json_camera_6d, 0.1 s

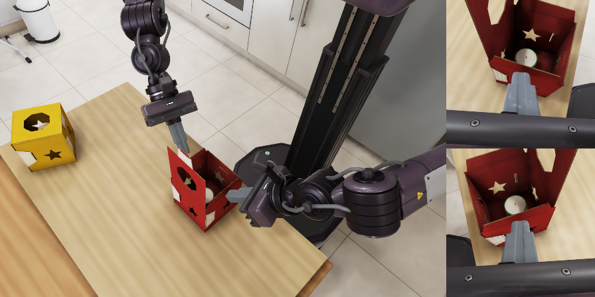R -89 2 735, 31 93 20, -87 36 -33, 0. L 22 98 666, -64 12 76, 52 -66 54, 0. Base. Camera 1495, 5 -61 -79
{"right": {"position": [-0.089, 0.002, 0.735], "rotation": [0.374, 0.071, -0.925, -0.875, 0.359, -0.326], "gripper": 0.000}, "left": {"position": [0.022, 0.098, 0.666], "rotation": [-0.569, -0.740, -0.358, 0.519, -0.661, 0.542], "gripper": 0.000}, "base": [0.000, 0.000, 0.000]}

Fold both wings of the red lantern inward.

{"right": {"position": [-0.089, 0.003, 0.733], "rotation": [0.374, 0.071, -0.925, -0.875, 0.359, -0.326], "gripper": 0.000}, "left": {"position": [0.020, 0.096, 0.668], "rotation": [-0.569, -0.740, -0.358, 0.519, -0.661, 0.542], "gripper": 0.000}, "base": [0.000, 0.000, 0.000]}
